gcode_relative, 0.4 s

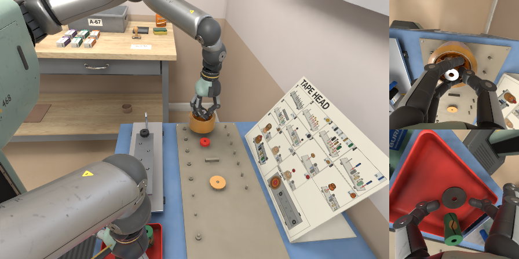R 388 -287 6, -12 13 -98, -69 70 17, 52, tips 0 -35 132, 23 93 137, 0 34 134, -23 93 136. L 631 169 80, -5 -1 -100, 100 0 -5, 20, tips 0 16 145, 23 8 142, 0 -22 147, -23 7 143. Base. Camera 476 -539 583, 14 77 -63, 99 -12 7

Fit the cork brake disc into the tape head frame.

T1 G91 G1 X-0.2 Y0.7 Z32.6 A0.0 B0.0 C0.0 S53.5
T1 M100 (index) 0.0 4.8 -3.8
T1 M100 (ring) 0.0 4.1 -3.5
T2 G91 G1 X0.0 Y0.0 Z0.0 A0.0 B0.0 C0.0 S5.3
